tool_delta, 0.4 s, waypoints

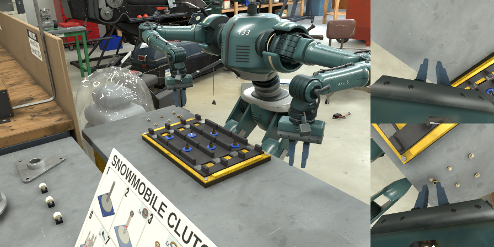R -47 513 1394, 0 100 -1, -97 0 -24, 21. L 283 482 810, -1 100 -1, -89 0 45, 21. Base. Camera 585, -2 40 92, 100 5 0

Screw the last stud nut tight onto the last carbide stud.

R482505538500499484500 L500500500500500500500 B500500500
